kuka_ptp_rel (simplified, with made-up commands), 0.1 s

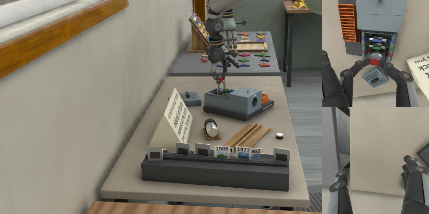R joints 112 76 -129 119 -71 -4 40, 396 -411 197, 0 0 -100, 0 100 0, 126, tips 0 -75 145, 23 74 147, 0 74 147, -23 74 147. L joints 89 7 -111 79 -64 11 27, 511 -25 152, -12 -12 -99, 72 68 -17, 20, tips 0 17 144, 23 -104 128, 0 -20 147, -23 -103 128. Torso joints 844. Base. Camera 880 1815 702, -6 -94 -34, -100 8 -6

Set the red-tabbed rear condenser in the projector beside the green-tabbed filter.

R: PTP_REL {A1 0.01, A2 0.11, A3 -0.01, A4 -0.01, A5 0.01, A6 -0.01, A7 -0.11}
L: PTP_REL {A1 -0.47, A2 0.28, A3 0.09, A4 -0.76, A5 0.37, A6 1.04, A7 -0.89}
L: GRIP(4.9)
